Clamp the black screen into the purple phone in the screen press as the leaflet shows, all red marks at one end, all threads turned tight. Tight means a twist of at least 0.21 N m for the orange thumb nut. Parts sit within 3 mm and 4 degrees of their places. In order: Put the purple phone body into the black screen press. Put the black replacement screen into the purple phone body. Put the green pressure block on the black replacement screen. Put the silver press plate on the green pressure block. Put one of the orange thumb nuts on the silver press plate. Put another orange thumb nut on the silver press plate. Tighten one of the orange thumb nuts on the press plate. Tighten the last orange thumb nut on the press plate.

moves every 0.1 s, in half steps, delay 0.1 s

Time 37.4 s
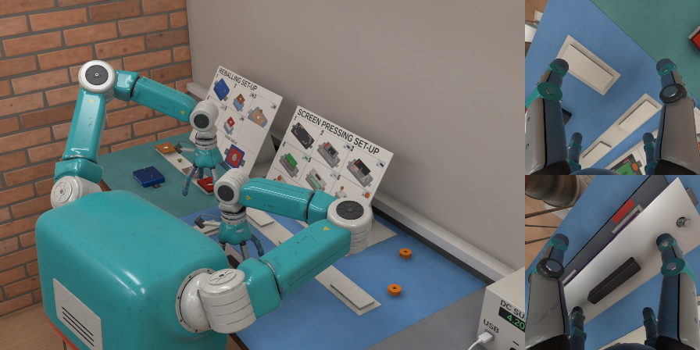C527 R481718554501600499584500554121t500433624i568500624m500567623r433500626e543671518 L458703622500600500456500590122t500568624i567500624m500433624r433500624e390626625

R584462496500498498500t500507499i490500499m500489499r505500497 Lt500492499i490500499m500511499r510500499
R614476494502496498500t500506500i489500500m500489500r509500499 Lt500494500i490500500m500511500r510500500
R629488493502496498500t500505500i489500500m500488500r511500500 Lt500495500i489500500m500511500r511500500
R631494493502496498500t500506500i488500500m500487500r512500500e539506408 Lt500494500i488500500m500512500r512500500
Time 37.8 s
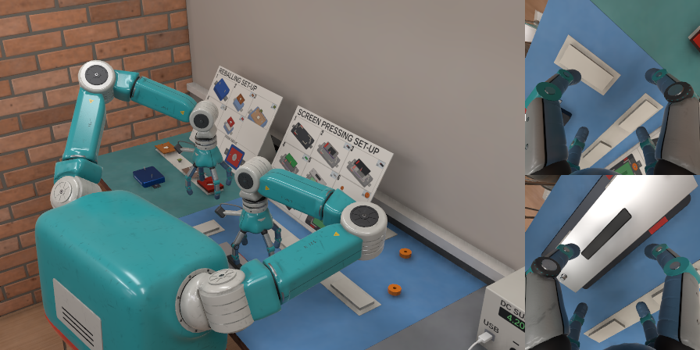C527 R500711553501600500583499556096t500444623i554500623m500553623r444500623e552670502 L459703622500600500456500590097t500557623i554500623m500447623r446500623e390626625

R629498493502496498500t500507500i488500500m500488500r512500500 Lt500493500i489500500m500512500r511500500
R629498493504496496500t500507500i488500500m500488500r512500500 Lt500492500i488500500m500512500r512500500
R628498495504494496500t500508500i488500500m500488500r512500500 Lt500492500i488500500m500512500r512500500
R628498498502494496500t500508500i488500500m500489500r512500500 Lt500491500i488500500m500512500r512500500
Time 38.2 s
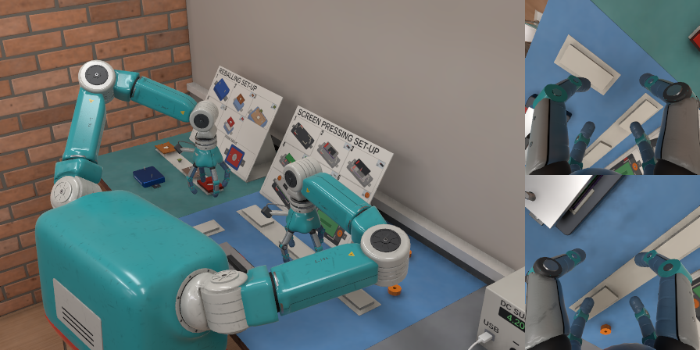C527 R529711552502600502581497558074t500452623i540500623m500539623r458500623e558672485 L458703622500600500456500590075t500548624i540500623m500460623r460500623e390626625

R628498504502494496500t500509500i495500500m500495500r510500500 Lt500491500i495500500m500505500r506500500
R627500514504494496500t500512500i495500500m500496500r505500500 Lt500488500i495500500m500505500r505500500
R625500526t500512500i497500500r504500500 Li499500500m500501500r501500500
R618500544502496498500t500507498i487500497m500488497r511500497 Lt500493498i486500496m500513496r513500496
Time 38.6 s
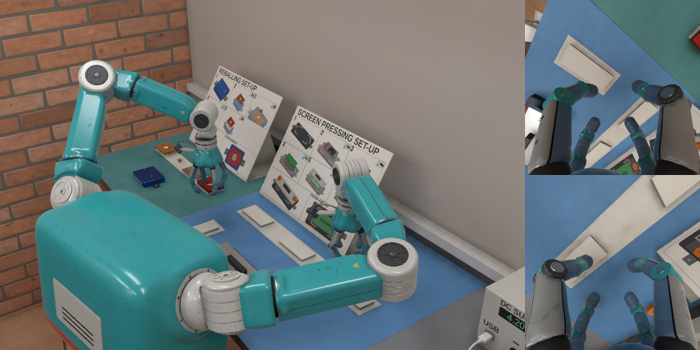C527 R557711554504600504579495561053t500464624i532500623m500531623r468500623e558674482 L458703622500600500456500590054t500536624i532500623m500468623r469500623e390626625

R609502564502494496500t500503500i498500500m500499500r502500500 Lt500496500i498500500m500502500r501500500
R597506569504494496500t500502500 Lt500493499i492500498m500508498r509500498
R579512564 Lt500486496i485500494m500516494r516500494
R565516557502498496500t500501500 Lt500500501i504500501m500496501r496500501
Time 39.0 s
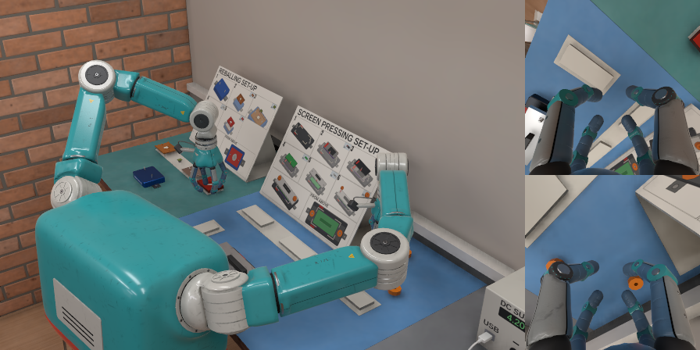C527 R580713567504600506577493564045t500470623i528500623m500528623r472500623e554674499 L458703622500600500456500590039t500528623i524500622m500476622r476500622e390625625

R546526546 Lt500504501
R527536529502498498500 Lt500507502
R509526514502498498500
R502508504
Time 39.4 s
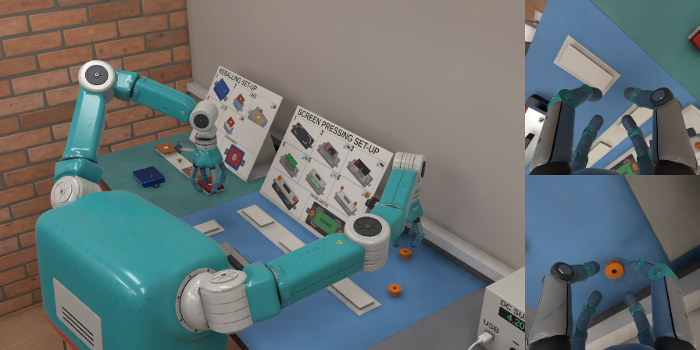C527 R589719575504600507576492564045t500470623i529500623m500529623r471500623e550677509 L458703622500600500456500590044t500529623i528500623m500472623r472500623e390625625

hold
hold
R502518500
R504536500
